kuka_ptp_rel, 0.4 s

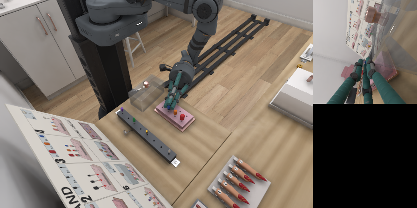R joints -41 23 87 113 -132 112 13, 531 -94 59, 40 -92 0, -79 -35 -50, 13. Torso joints 712. Base. Camera 805 -410 577, -46 42 -78, 71 70 -4

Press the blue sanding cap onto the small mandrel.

PTP_REL {A1 0.22, A2 -0.36, A3 1.78, A4 -1.93, A5 0.07, A6 0.20, A7 -0.08}
GRIP(7.2)
